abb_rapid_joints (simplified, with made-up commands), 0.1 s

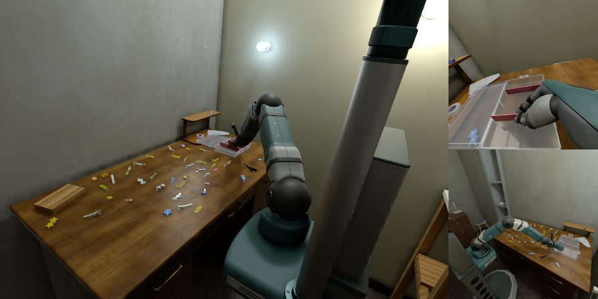R joints 50 52 82 -8 76, 573 -564 791, 80 -6 -59, -21 -96 -20, 0, tips 14 41 125, 18 53 126, 5 41 66. Torso joints 484. Base. Camera -67 573 1342, 47 -79 -41, -84 -54 8
MoveAbsJ [50.4,52.1,82.3,-8.0,75.7], v10, fine, tool0;
g_MoveTo 0.0;
Set_thumb [14.0,40.9,124.6];
Set_index [17.7,53.2,126.2];
Set_middle [4.9,41.2,66.0];
Set_torso [484.4];
Set_base [0.0,0.0,0.0];

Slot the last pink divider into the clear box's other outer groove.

MoveAbsJ [50.5,53.0,82.2,-8.8,75.7], v50, fine, tool0;
Set_thumb [15.0,45.0,123.4];
Set_index [17.2,49.6,125.1];
Set_middle [4.9,41.1,66.1];
